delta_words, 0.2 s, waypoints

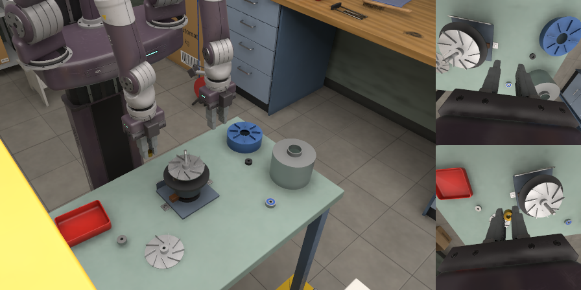R -172 673 741, 1 100 0, 77 -1 64, 17. L 8 675 874, 0 100 1, 77 -1 64, 31. Base. Camera 886, 1 66 75, 100 -2 0

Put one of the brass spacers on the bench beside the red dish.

R left 45 down 15 near 18 tipleft 1 close 17 L left 34 near 36 tipnear 1 open 2 B500500500
